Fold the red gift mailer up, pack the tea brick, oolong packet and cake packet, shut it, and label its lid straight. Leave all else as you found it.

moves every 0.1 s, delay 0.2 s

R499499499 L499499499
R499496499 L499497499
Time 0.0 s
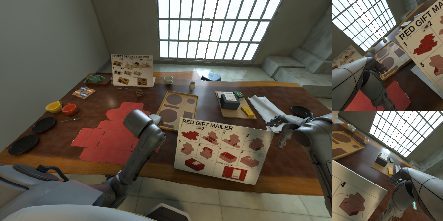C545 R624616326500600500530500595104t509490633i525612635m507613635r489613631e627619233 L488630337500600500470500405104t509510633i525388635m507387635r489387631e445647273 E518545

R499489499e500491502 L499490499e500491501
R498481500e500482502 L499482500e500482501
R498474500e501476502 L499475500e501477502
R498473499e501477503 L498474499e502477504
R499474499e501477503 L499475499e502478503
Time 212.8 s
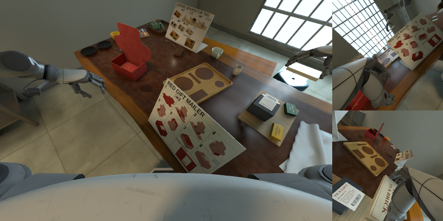C558 R672599372504600504434500575104t508480628i525622630m507621633r489621627e648557277 L418606341516599507411517458049t513482634i525417636m507417635r488416631e348531257 E500557

R499479499t500531506e499481503 L499480499e500483502
R499479499t500531506r501488504e499482503 L499481499e500484502
R499480499t500531506e499483503 L499482499e500484502
R499482498t500531506e499485503 L500484499e500486503
R499482498t500531506r500487504e498484503 L499483499e500485502
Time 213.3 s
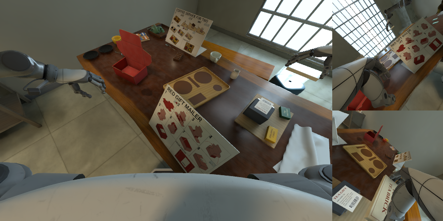C558 R672599372504600504434500575104t508480628i525622630m507621633r489621628e648557277 L418606341516599507411517458049t513482634i525417636m507417635r488416631e348531256 E500557

R499480499t500532506i500486505e498481503 L499480498e500482502
R499479499t500532506e499480503 L499480499e500482502
R499483498t500532506e499484503 L499485499e500486503
R499489498t500532506e498489503 L499490499e500490504
Rt500532506
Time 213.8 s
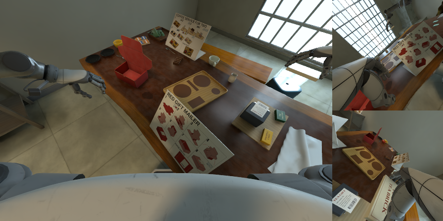C558 R672599372504600504434500575104t508480628i525622630m507621633r489621628e648556277 L418606341516599507411517458049t513482634i525417636m507417635r488416631e348531257 E500557

Rt500532506
Rt500532506
Rt500532506
Rt500532506r501486504
R494497498500499500500t500533506
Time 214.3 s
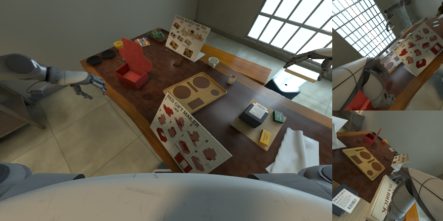C558 R672601371504600504434500575104t508480628i525622630m507621633r489621628e647557277 L418608341516599507411517458049t513482634i525417636m507417635r488416631e348531257 E500557

R476496497500497500500t500533506
R457496496501494500500t501533506
R448496495501492500500t501533506m499489502
R447496495500492500500t501533506
R448496496500493500500t501533506e502500493
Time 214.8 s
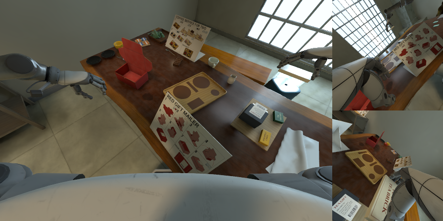C558 R660601371504600504429500571104t508481628i525623630m507621632r489621628e649558272 L418608341516599507411517458049t513482634i525417636m507417635r488416631e348531257 E500557

R447497496500493501500t501533506i499486505e502498496
R448497495500492501500t501533506
R448497495500492501500t501533506
R448495496500492501500t501533506
R447496496500492501500t501533506
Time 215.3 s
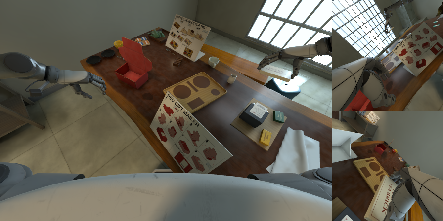C558 R633599369505600505420501560104t508481628i525623630m507621633r489621628e651556267 L418607341516599507411517458049t513482634i525417636m507417635r488416631e348531257 E500557

R448496496500492501500t501533506
R449497496500493501500t501533506
R449497496501493501500t501533506
R449497495501493501500t501533506
R449497495500492501500t501533506
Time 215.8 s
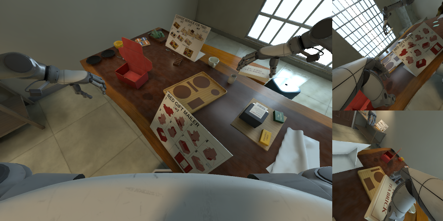C558 R605598367504600505413501549104t508481628i525623630m507621633r489621628e650559271 L418607341516599507411517458049t513482634i525417636m507417635r488416631e348531257 E500557

R449496495500492501500t501533506
R449497496500492501500t501533506
R449497496500493501500t501533506
R449497495500493500500t501533506
R450497495500492500500t501533506
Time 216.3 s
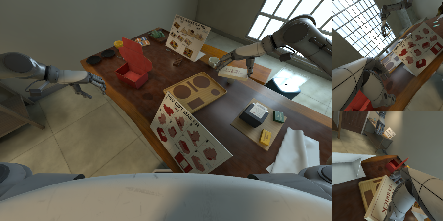C558 R581597366503600506407500537104t508481628i525623630m507621633r489621628e645564281 L418607341516599507411517458049t513482634i525417636m507417635r488416631e348531257 E500557

R449496496501492501500t501533506
R450496496501493501500t501533506
R450497495500493501500t501533506
R450497495500492501500t501533506
R450497496501492501500t501533506
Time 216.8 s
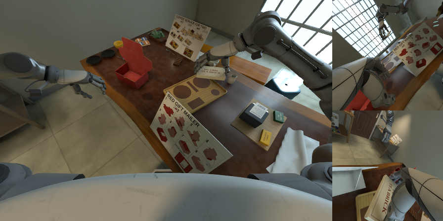C558 R551596364502600506403501523104t508481628i525623630m507621633r489621628e635570296 L419607341516599507411517458049t513482634i525417636m507417635r488416631e349531257 E500557

R454497496501493500500t501533506
R473498496t501533506
R492498497500499501500t501533506
Rt501533506
Rt501533506
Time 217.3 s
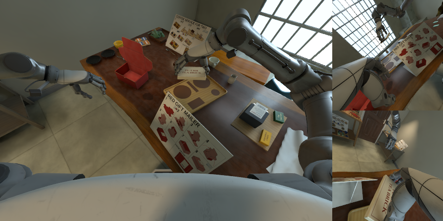C558 R530595362502600506401501512104t508481628i525623630m507621633r489621628e622572309 L419608340516598507411517458049t513482634i525417636m507417635r488416631e349531256 E500557

Rt501533506
Rt501533506
R501500500t501533506i500486505
Rt501533506
Rt500533506
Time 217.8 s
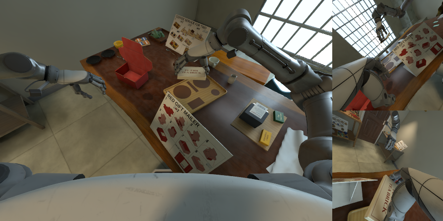C558 R530595362501600506401500512104t508481628i525623630m507621633r489621628e622573309 L419607341516598507411517458049t513482634i525417636m507417635r488416631e349531256 E500557

Rt501533506
Rt501533506
R501499499t501533506
Rt501533506 B501501499
Rt501533506 B502506498
Rt501533506 B504512496
Rt501533506 L499500499 B506517493
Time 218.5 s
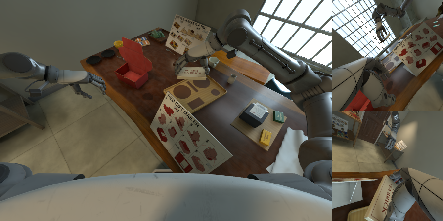C558 R530596362501600506401500512104t508481628i525623630m507621633r489621628e621573309 L418607341516598507411517458049t513482634i525417636m507417635r488416631e349531256 E500557

Rt501533506 B509522491
Rt501533506 B511529489
Rt501533506 B513534487
Rt501533506 B515539485
Rt501533506 B517543484
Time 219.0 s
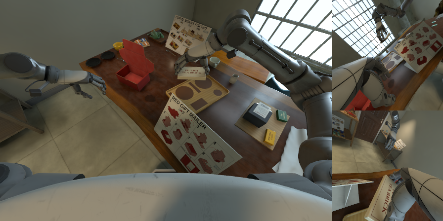C558 R530596363500600506401500512104t508481628i525623630m507621633r489621628e621573309 L418607341516599507411517458049t513482634i525417636m507417635r488416631e348531257 E500557

Rt501533506 B519548482
Rt501533506 B521552480
Rt501533506 B522555478
Rt501533506 B524559477
Rt501533506 B525562476
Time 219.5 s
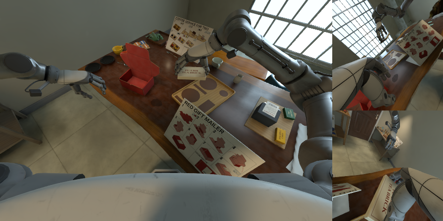C558 R530596363501600506401500512104t508481628i525623630m507621633r489621628e623573309 L419607341516599507411517458049t513482634i525417636m507417635r488416631e351531255 E500557

Rt501533506 B526565475
Rt501533506 B527566474
Rt501533506 B528568473
Rt501533506 B528569473
Rt501533506 B528569473
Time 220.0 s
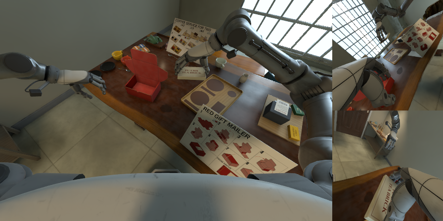C558 R530596363501600506401500512104t508481628i525623630m507621633r489621628e624573309 L419607341516598507411517458049t513482634i525417636m507417635r488416631e352531254 E500557

Rt501533506 B528569473
Rt501533506 B527568474
Rt501533506 B527568474
Rt501533506 B527567474
Rt501533506 B526565475
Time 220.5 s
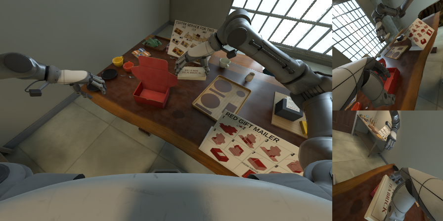C558 R530596362501600506401500512104t508481628i525623630m507621633r489621628e624573308 L419607340516598507411517458049t513482634i525417636m507417635r488416631e352531254 E500557

Rt501533506 B525563475
Rt501533506 B524559477
Rt501533506 B523556478
Rt501533506 B521553479
Rt501533506 B519549481
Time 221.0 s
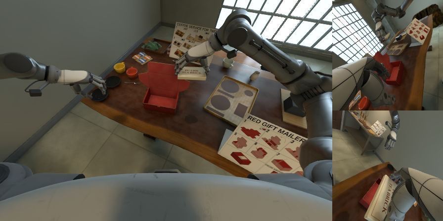C558 R531596362501600506401500512104t508481628i525623630m507621633r489621628e625573308 L419608340516598507411517458049t513482634i525417636m507417635r488416631e352531254 E500557

Rt501533506 B518545483
Rt501533506 B516540485
Rt501533506 B514535486
Rt501533506i499486505 B512530488
Rt501533506 B509524491
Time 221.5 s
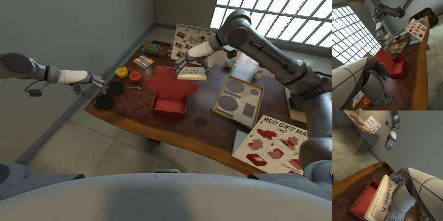C558 R531596362501600506401500512104t508481628i525623630m507621633r489621628e624573308 L419608340516598507411517458049t513482634i525417636m507417635r488416631e351531255 E500557

Rt501533506 B507519493
Rt501533506 B505513495
Rt501533506 B503507497
Rt501533506
Rt501533506
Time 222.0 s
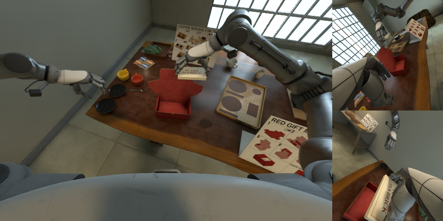C558 R531596362501600506401500512104t508481628i525623630m507621633r489621628e623573308 L419607340516598507411517458049t513482634i525417636m507417635r488416631e350531256 E500557

Rt501533506
Rt501533506
Rt501533506
Rt501533506
Rt501533506
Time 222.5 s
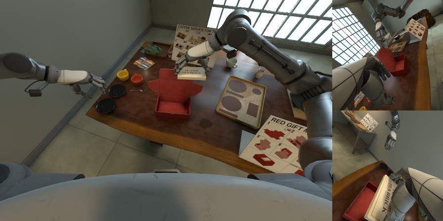C558 R530596362501600506401500512104t508481628i525623630m507621633r489621628e621573309 L419607340516598507411517458049t513482634i525417636m507417635r488416631e348531257 E500557

Rt501533506
Rt501533506
Rt501533506
R496508499t501533506
R487526500502500501500t501533506
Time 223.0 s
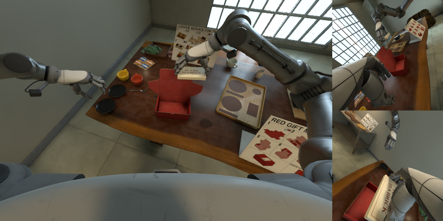C558 R530596362501600506401500512104t508481628i525623630m507621633r489621628e621573309 L419607340516598507411517458049t513482634i525417636m507417635r488416631e349531257 E500557

R480541501503499501500t501533506i500486505
R478547501503499501500t501533506
R479548501503500501500t501533506
R482550500504500501500t501533506
R485550500504499502500t501533506
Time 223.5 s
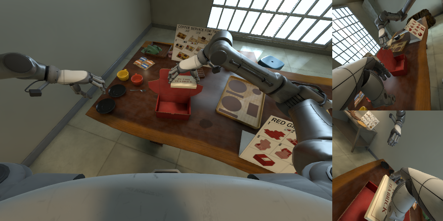C558 R522614363499600509401498511104t508481628i525623630m507621633r489621628e617583308 L419607340516598507411517458049t513482634i525417636m507417635r488416631e349531256 E500557

R488550501504499502500t501533506
R491549502t501533506
R494548502t501533506
R496547502t501533506
R497546501t501533506
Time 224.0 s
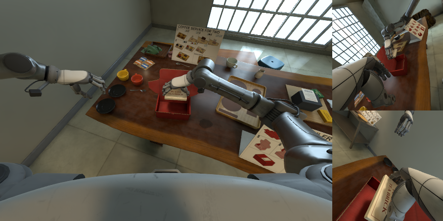C558 R514640365497599513401496510104t508481628i525623630m507621633r489621628e609598304 L419607340516598507411517458049t513482634i525417636m507417635r488416631e349531257 E500557

R499544501t501533506
R500541499t501533506
R501537499t501533506
R502537499t501533506
R502537499501500500500t501533506
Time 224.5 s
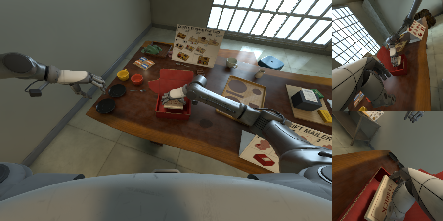C558 R513664366497599513401496510104t508481628i525623630m507621633r489621628e604608300 L419607340516598507411517458049t513482634i525417636m507417635r488416631e349531257 E500557

R501534499t501533506
R501529498t501533506
R501521498t501533506
R501511499t501533506
Rt501533506
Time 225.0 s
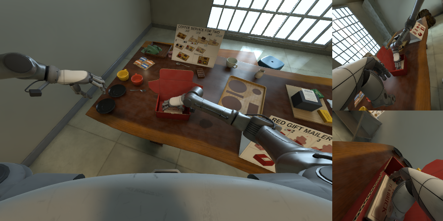C558 R513682366497599514401496510104t508481628i525623630m507621633r489621628e598614297 L419607340516598507411517458049t513482634i525417636m507417635r488416631e349531256 E500557

Rt501533506
R501499499t501533506
Rt501533506
Rt500518505i500492503m499494501r500492503
Rt500502500i500499500m500499500r500499500
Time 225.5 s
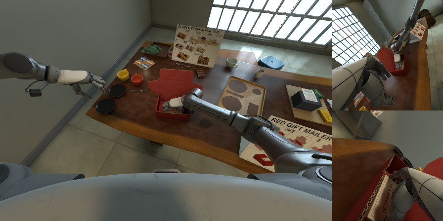C558 R513684366497599514401496510104t508481628i525623630m507621633r489621628e597615296 L419607340516598507411517458049t513482634i525417636m507417635r488416631e349531257 E500557

R501499499t500499500i500501500m500501500r500501500
Rt500500499i500501499m500501499r500501499
Rt500499499
Rt500499499i500500499m500501498r500501499
Rt499495498i500504496m500504496r500504497
Rt499491497i500509491m500507493r500507494
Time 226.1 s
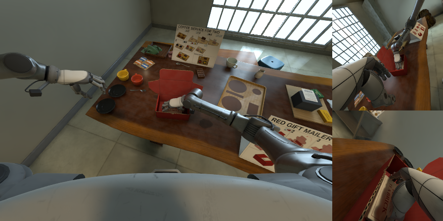C558 R513684366497599514401495510104t508479627i525624630m507623631r489622627e597615296 L419607340516598507411517458049t513482634i525417636m507417635r488416631e349531257 E500557

Rt499488492i499506491m500508493r500509492
Rt499492495i500505494m500505495r500506495
Rt500499499i500501499
Ri500500501
hold
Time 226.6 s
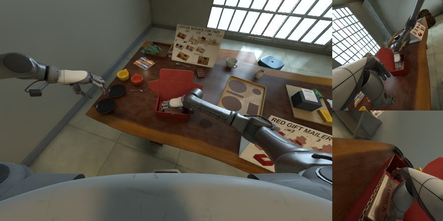C558 R513684366497599514401496510104t506468621i525632621m507632623r489632619e597615296 L419607340516598507411517458049t513482634i525417636m507417635r488416631e349531257 E500557

Rt500501501i500499501m499499500
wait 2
R501495499
R501486499
R501473499
R501459499
R504451499
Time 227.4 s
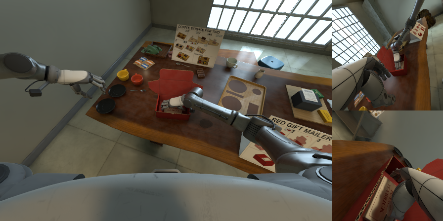C558 R513681366497599514401496510104t506470623i525631622m506631623r489632619e598615296 L419607340516598507411517458049t513482634i525417636m507417635r488416631e349531257 E500557

R507448499500501500500
R515451499499503500500
R528458498499505501500
R540465498499506501500
R547471497499505500500
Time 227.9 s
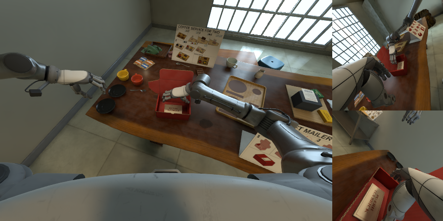C558 R518655366498599515401496513104t506470623i525631622m506631623r489632619e607606299 L419607340516598507411517458049t513482634i525417636m507417635r488416631e349531257 E500557

R550474497499505500500
R550478497499505501500
R550479497499507501500
R549479497499512501500
R549480497498516501500
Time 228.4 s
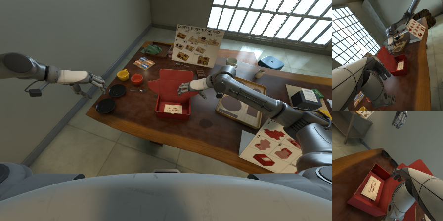C558 R542641365498599515403494523104t506470623i525631622m506631623r489632619e625596291 L419607341516598507411517458049t513482634i525417636m507417635r488416631e349531257 E500557

R548480497498517501500e522486475
R547480497498517500500
R547481497498518500500
R547481497499518501500
R547481497499518501500
